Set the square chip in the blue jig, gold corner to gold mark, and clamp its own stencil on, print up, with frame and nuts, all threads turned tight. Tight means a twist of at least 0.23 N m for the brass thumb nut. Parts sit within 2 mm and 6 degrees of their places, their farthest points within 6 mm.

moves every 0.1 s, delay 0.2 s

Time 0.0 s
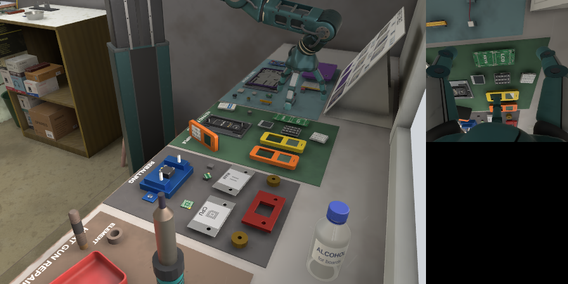C532 R571604490500600500547500412148t500416653i573542653m427542653e524528505

hold
R500498500
R500492500e500492500
R500484500e500484500
R500477500e501474500
R499474500e502465499
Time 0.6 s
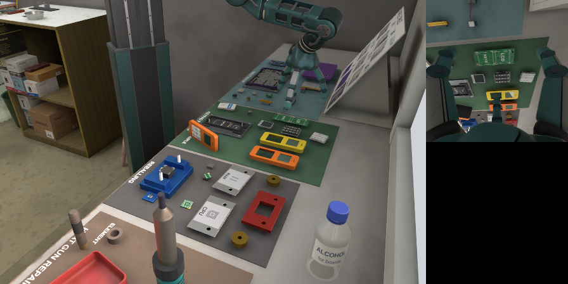C532 R572601490500600500547500412148t500416653i573542653m427542653e524525505

R499474500e502469499
R500477500e500475500
R500480500e500479500
R500481500e500480500
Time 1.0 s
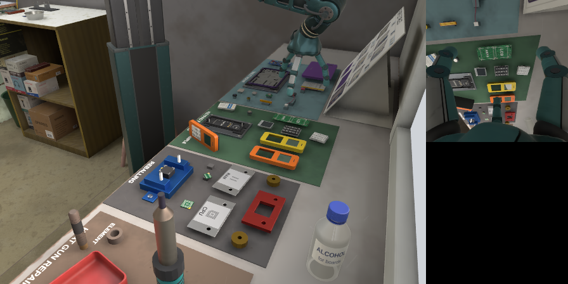C532 R571590490500600500547500412148t500416653i573542653m427542653e525512505

R500480500e500479500
R499482501e500482500
R500481501e499486501
R500484500e497495502
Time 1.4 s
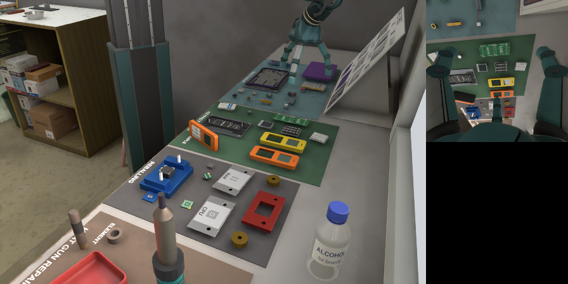C532 R572582490500600500547500412148t500416653i573542653m427542653e525503505

R500491500e498498501
hold
hold
hold
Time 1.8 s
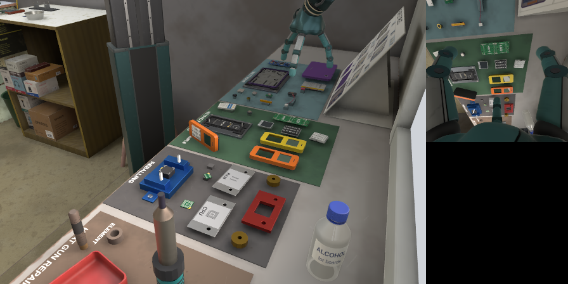C532 R571577490500600500547500412148t500416653i573542653m427542653e524501505

hold
R500500499
R500503496499503500500t500506500i495497500m505497500
R501508493497507499500t500512500i490494500m510494500e496515498
R501513489495512499500t500511500i490494500m510494500e493527500
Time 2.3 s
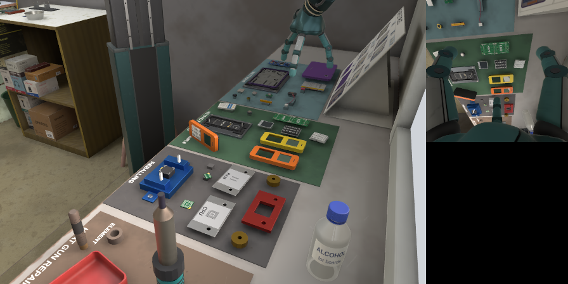C532 R572578490500600500547499412148t500416653i573542653m427542653e524503505

R500517487494516499500t500509500i491495500m509495500
R497517487495517498500t500506500i491495500m509495500
R494515489495517497500t500505500i491495500m509495500
R490514492495518497500t500505500i491495500m509495500
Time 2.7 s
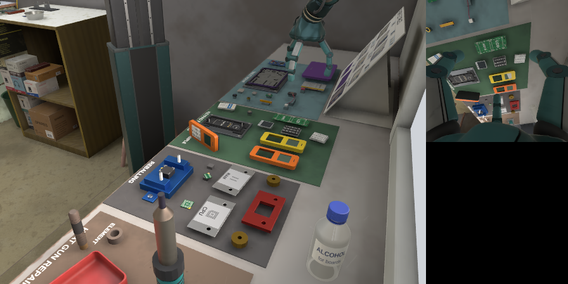C532 R572584485501600492529493405123t500430653i561535653m439535653e519516506

R487513495496518498500t500507500i491495500m509495500
R486511497497518498500t500508500i490495500m509495500
R485510498497518497500t500508500i490494500m510494500
R482509501498518497500t500508500i490494500m510494500
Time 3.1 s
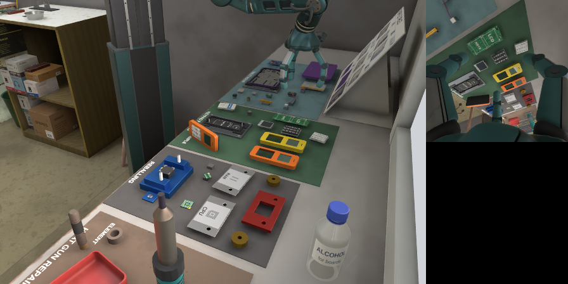C532 R567589482501599486503486401102t500437653i550529653m450529653e510532508

R480507503499518497500t500508500i490494500m510494500
R478505506500518497500t500508500i490494500m510494500
R476505508500518497500t500508500i489494500m511494500
R473504512501517497500t500511500i489494500m511494500
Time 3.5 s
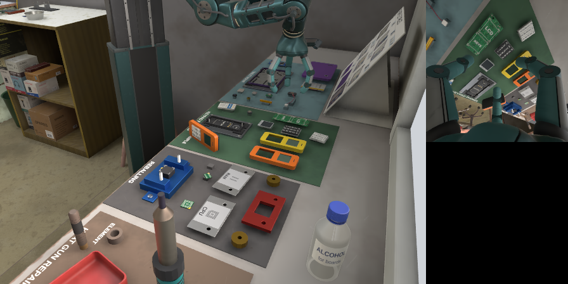C532 R559593482501599483476484404077t500447653i538522653m462522653e500546513

R470503516502517497500t500512500i489493500m511493500
R465504521503516496500t500513500i489494500m511494500
R462506524504514496500t500513499i494497499m506497499
R464513525504506498500t500513499i495497499m505497499
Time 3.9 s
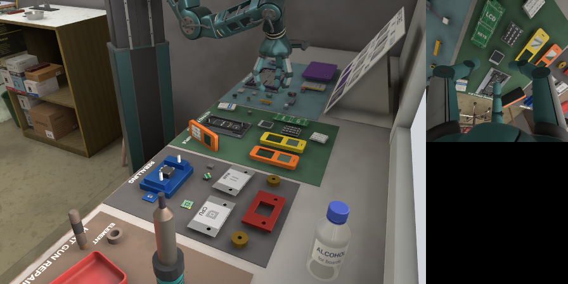C532 R547595488502599485452488413049t500460653i525515653m474515653e485558521

R471519522503497499500t500507499i498499499m502499499
R483520514502492500500t500506497i488493495m512493495
R494515506501492500500t500501500i499500500m501499500
R500508501501495500500t500503501
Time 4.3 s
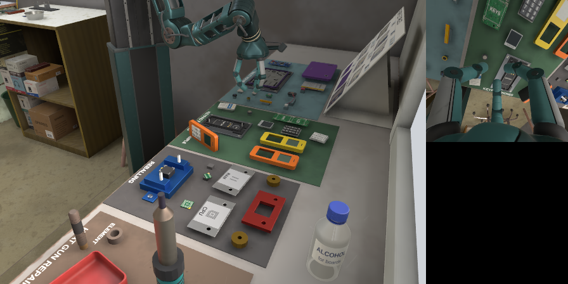C532 R534601499505599490447494415031t500473652i520511652m480511652e473565529

Rt500501502
Rt500503501
Rt500507497i490494496m510494496
Rt500501500i501500500m499500500 B500500499
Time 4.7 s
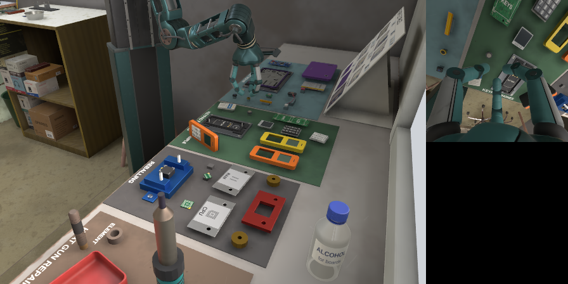C532 R533604500505599491453495412027t500476652i518511652m482511652e473565529

Ri502501501m498501501 B503500492
B507500480
R500501498 B512500464
B516499450
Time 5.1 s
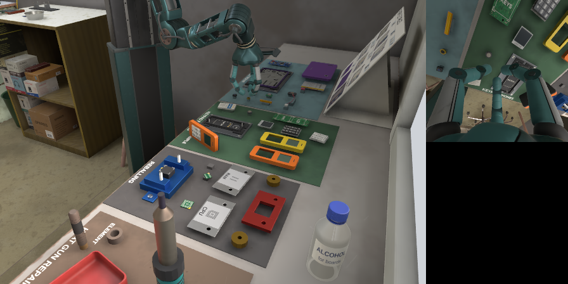C532 R532603498505599491451494413025t500478652i518510652m483510652e473565527

B520499439
B523499432
R499500499 B525498428
B525498425
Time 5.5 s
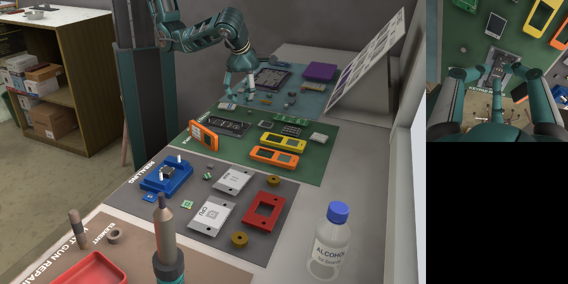C532 R524604478504599490439494421027t500478652i519511652m481511652e469565515

B524498427
B523498434
B520499441
B517499452
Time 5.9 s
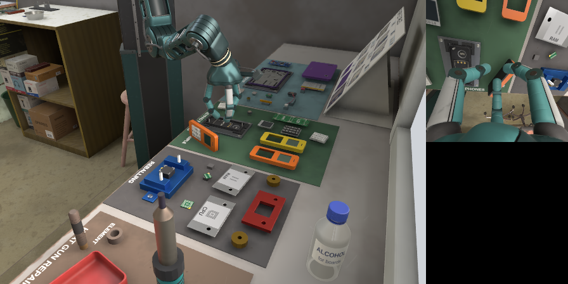C532 R507604452501599490423495436027t500478652i519511652m481511652e462565501

B512499463
R501499502 B507500478
B504500492
R502499502 B511500499
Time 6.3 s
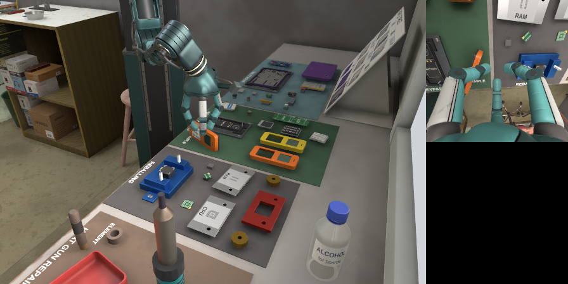C532 R494604438500599490415495447027t500478652i519511652m481511652e457565494

B525500500
B540500500
B551500501
B557500500
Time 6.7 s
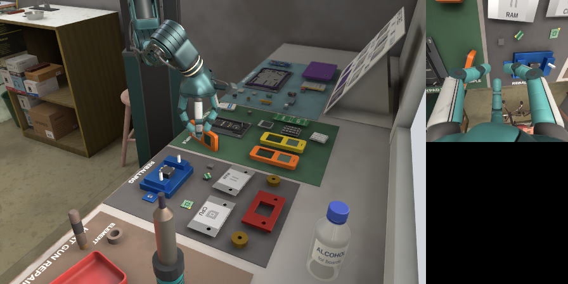C532 R494603433500599489415494448027t500478652i519511652m481511652e456565484

B557500500
B552500500
B542500500
B529500500
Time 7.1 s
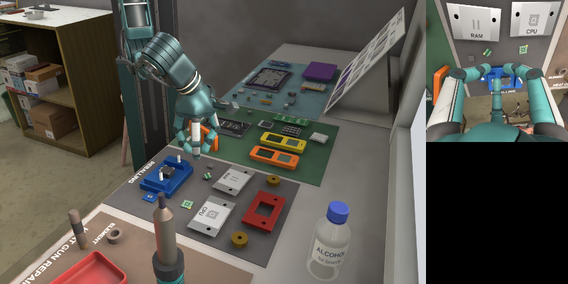C532 R493604406500600490415495448027t500478652i519511652m481511652e456565461

B513500500
hold
hold
hold
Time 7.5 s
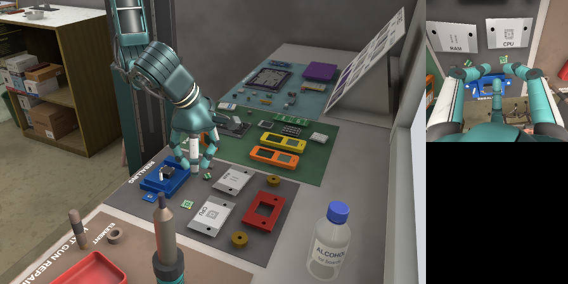C532 R493604396500600490415495448027t500478652i519511652m481511652e455565453

hold
hold
R498507493502499500500
R495514491504497500500
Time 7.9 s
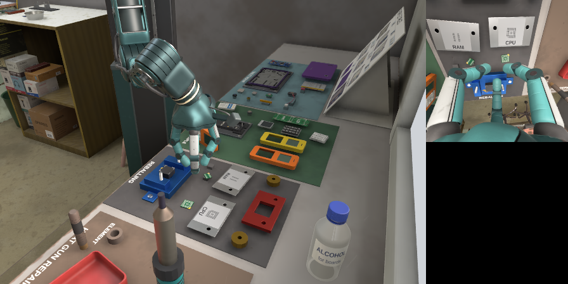C532 R493603398500599489415494448027t500478652i519511652m481511652e455565453

R492523486506495501500
R490530483507493501500
R492528484505493500500
R495521490503495500500
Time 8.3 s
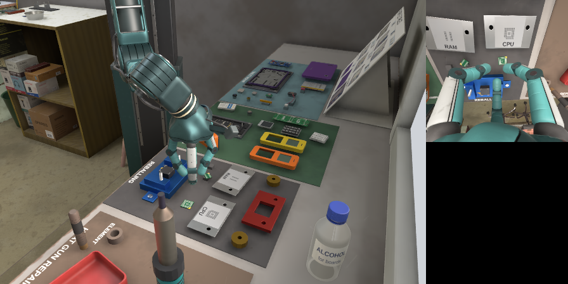C532 R490611393500600496418498443027t500478652i519511652m481511652e456562446

R498510496
R499502500
hold
R500500501
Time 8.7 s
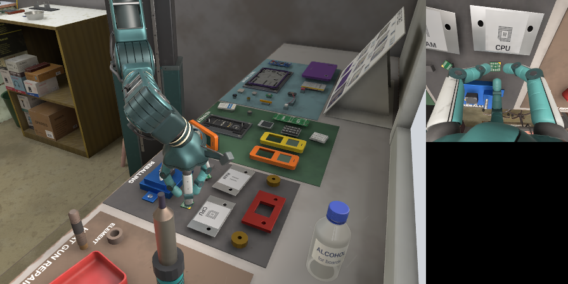C532 R488618389500600501421500438027t500478652i519511652m481511652e456560442

hold
hold
R501504500
R501509502
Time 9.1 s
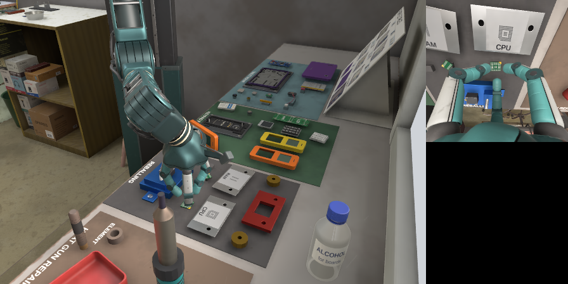C532 R488618390500600500421500438027t500478652i519511652m481511652e456560442

R501512503
R500513502
R500510500
R500506499
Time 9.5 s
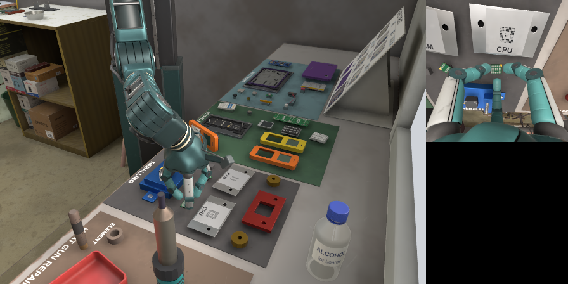C532 R489622390500600500421500438027t500478652i519511652m481511652e456560442

R500502499
hold
Rt500503500i498499500m502499500
Rt500505500i496498500m504498500
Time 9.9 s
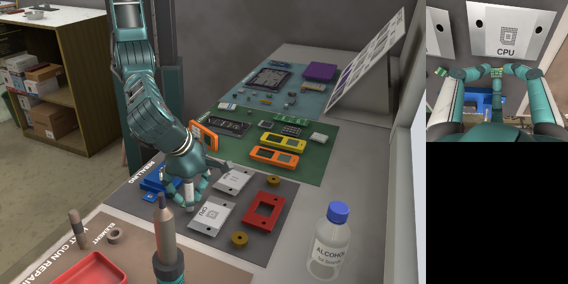C532 R489624390500600500421500438027t500478652i519511652m481511652e456560442

hold
Rt500505500i496498500m504498500
Rt500505500i496498500m504497500
Rt500505500i496498500m504497500
R500502501i498499500m505497500
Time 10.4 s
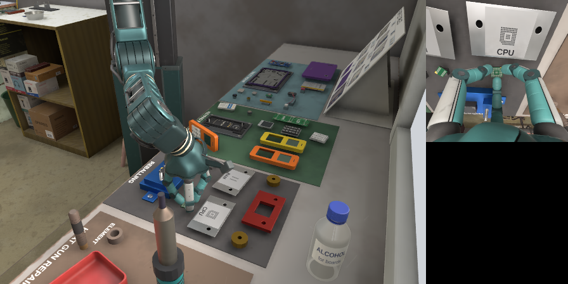C532 R489624390500600500421500438018t500483653i515509652m485509653e456560442

Rt500500499i500500499m505497499
Rt500500499m506496499
Rm507496499
hold
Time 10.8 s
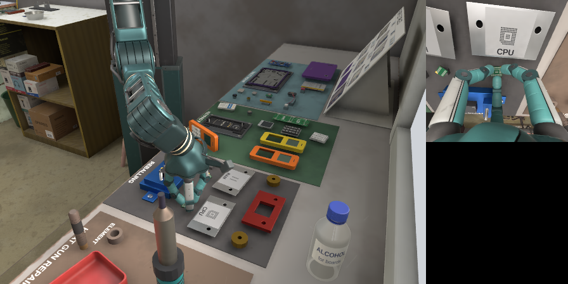C532 R488624390500600500421500438016t500484653i515509653m487508653e456560442

Rm506496499
Rm506497499
Rt500503499i498499499m503498498
hold
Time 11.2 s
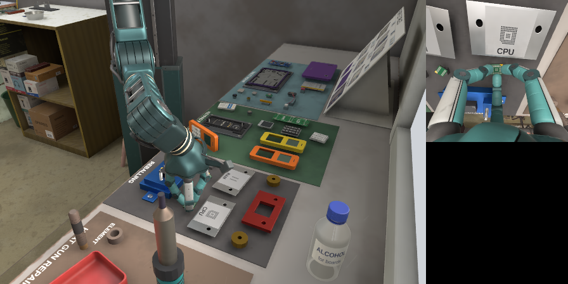C532 R488624390500600500421500438012t500483653i515509652m492505653e456560442

R500502500
hold
R500501500
R500500500
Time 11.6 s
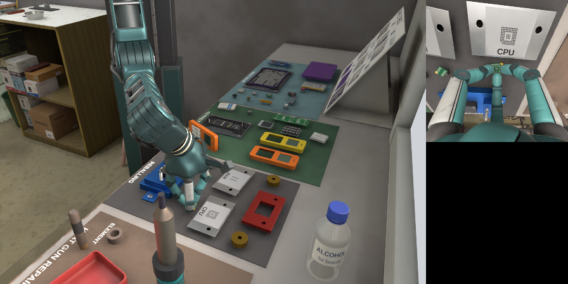C532 R489624390500600500421500438012t500483653i516509653m493504652e456560442

R500499500
R500498500
hold
hold
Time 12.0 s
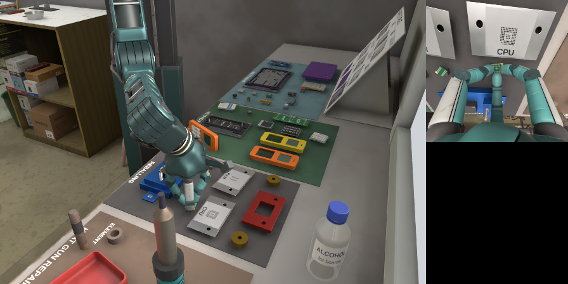C532 R489624390500600500421500438012t500483653i516509653m493504652e456560442

hold
R499495500
R499490500
R500488500
R500489501
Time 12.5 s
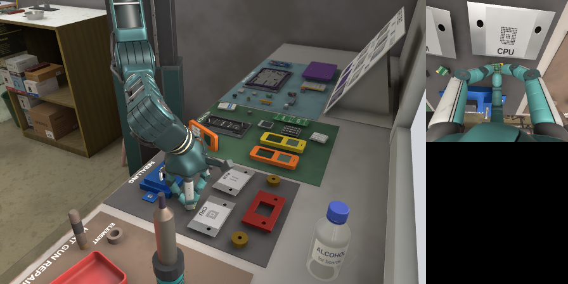C532 R488622390500600500421500438012t500483653i516509653m493504652e456560443

hold
R500498500
hold
hold
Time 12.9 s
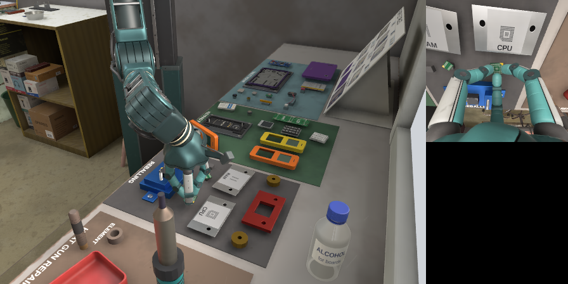C532 R488619391500600500421500438012t500483653i516509653m493504652e456560443

R500492500498500499500
R501484499495499499500
R501483497491496500500
R500486496489491501500
R500491494487488501500
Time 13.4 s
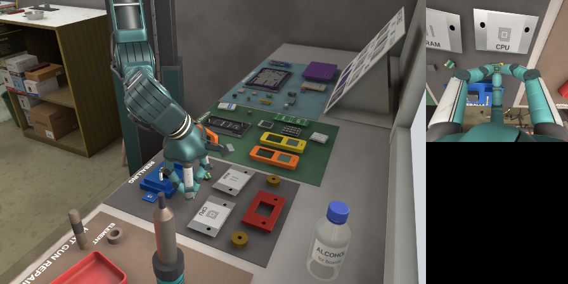C532 R489613389500600491424494435012t500483653i516509653m493504652e456562445

R501497492488486501500
R502500492488485502500
R502500492489484502500
R502500493489484502500
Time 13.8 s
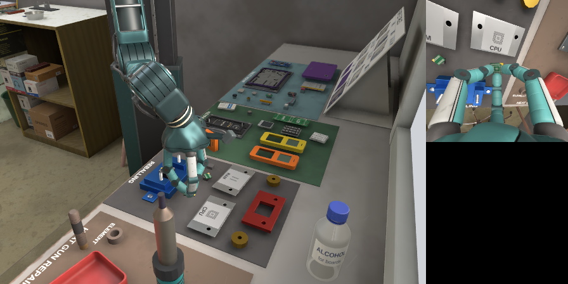C532 R489611386501597475437482425012t500483653i516509653m493504652e456563449

R503500494490483502500
R503500495490483502500
R503499495490483503500
R504499496491483503500
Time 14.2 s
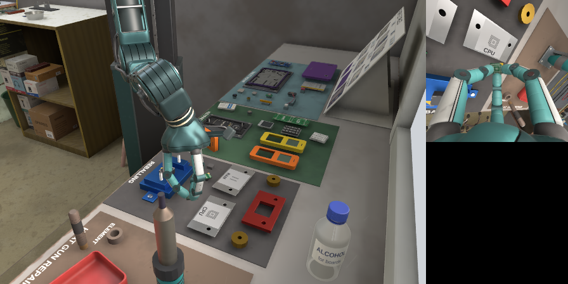C532 R490611383506592462458468415012t500483653i516509653m493504652e456564451

R504499498491483503500
R504499499492483503500
R504499499492483504500
R504499499493483504500
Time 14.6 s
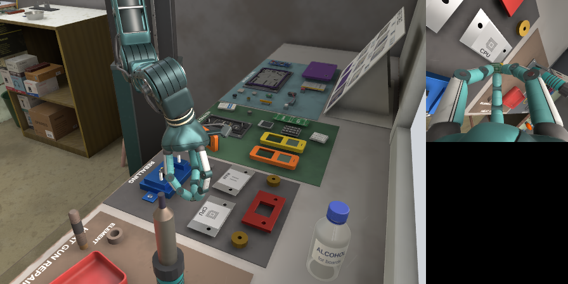C532 R492611381513587452481455413012t500483653i516509653m493504652e456565453

R504499501493482504500
R504499502493482504500
R504499503494482504500
R504499503494483505500
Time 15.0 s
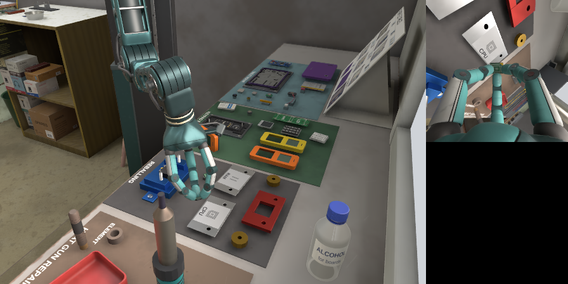C532 R494610381521583448507445416012t500483653i516509653m493504652e456565456

R504499504495482505500
R503499505495482505500
R502500506495482506500
R502500507496482506500
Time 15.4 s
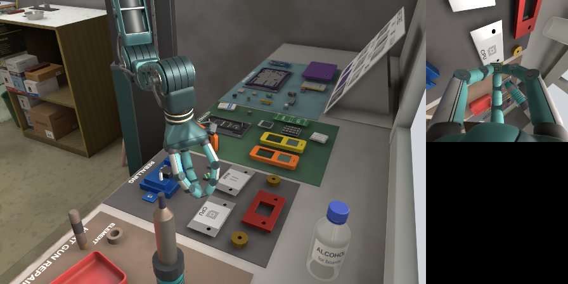C532 R496610383529580448532441426012t500483653i516509653m493504652e456566458

R502500507497482506500
R501501508497482506500
R501501509497482507500
R500501509497482507500
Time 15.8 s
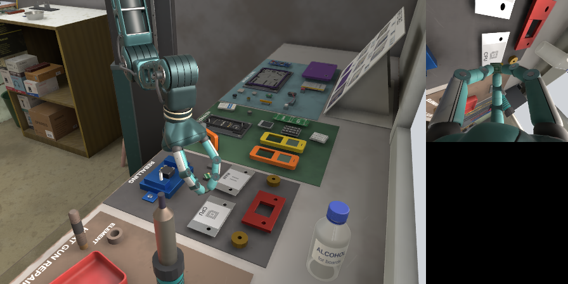C532 R497610386535581453556441441012t500483653i516509653m493504652e456567460

R499501510498483507500
R498501510498483507500
R497501510499482508500
R496502511499482508500
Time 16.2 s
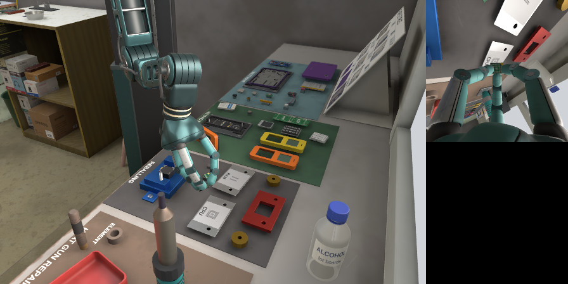C532 R497610391538583460575447460012t500483653i516509653m493504652e455567463

R495502512499483508500
R494502512500483509500
R493501511500483509500
R492501511501483509500
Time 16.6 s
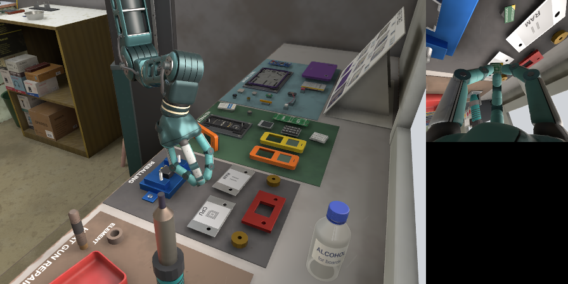C532 R495611396537588469588457482012t500483653i516509653m493504652e455568465

R491501512501483510500
R490501512501483510500
R489500512502484510500
R488500511502484510500
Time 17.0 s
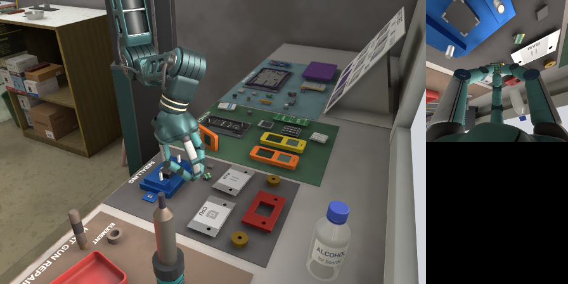C532 R491612401531593479595470505012t500483653i516509653m493504652e454568467

R487500511503484511500
R486500511503485512500
R486499511503485512500
R486500511503486512500
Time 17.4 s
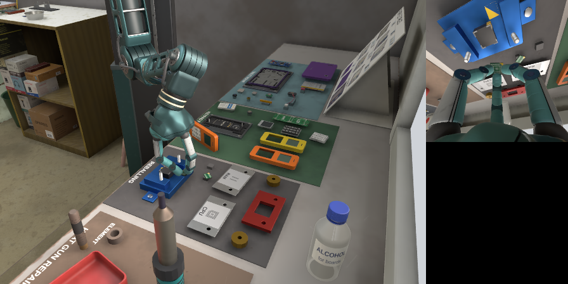C532 R485612406519598489595484526012t500483653i516509653m493504652e453568469

R485500511503486513500
R486502510503488515500
R488502508502490515500
R493502504501494510500
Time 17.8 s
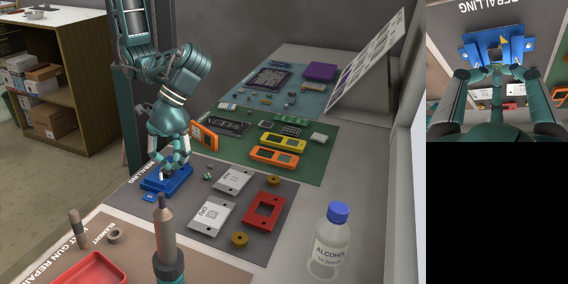C532 R478612411501600496589500545012t500483653i516509653m493504652e452569471

hold
hold
hold
R500501500499500501500
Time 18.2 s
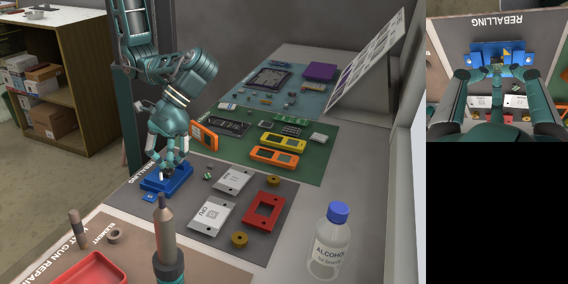C532 R476612412492600497586508550012t500484653i516509653m493504652e453569471

R499502501499499503500
R499503501499499505500
R500503501499499504500
R500502500
R499501500500499501500
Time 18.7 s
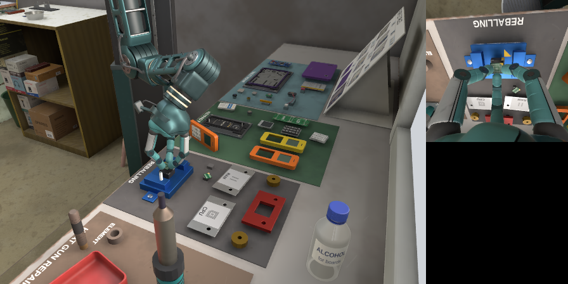C532 R476613413488599496585513550012t500484653i516509653m493504652e453569471

hold
hold
R500501501
R500503501
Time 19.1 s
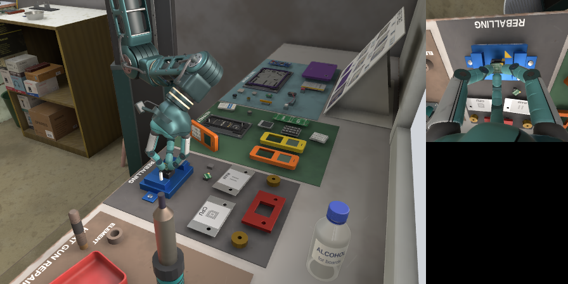C532 R476614413486599496585514551012t500483653i516509653m493504652e453569471

R500503500
R500503500
R501502500500501499500
R502501501501501498500
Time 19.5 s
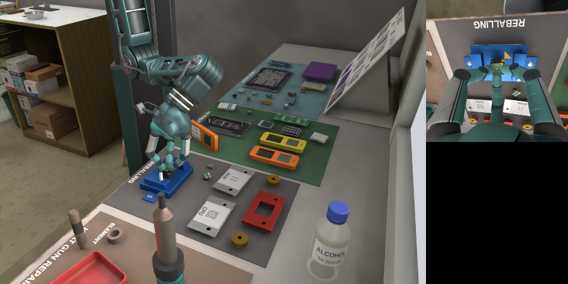C532 R476615413486599496585514551012t500484653i516509653m493504652e453569472

R501500500501500496500
R500500500502500495500
R498500500502500494500
R498500499502500493500
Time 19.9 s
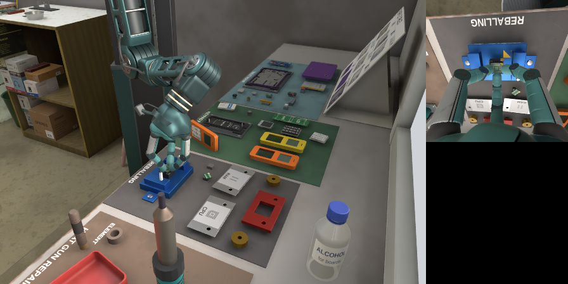C532 R476615413492600498586508551011t500483653i515509652m494504651e452569472

R499500499502500495500
hold
R500500500
hold
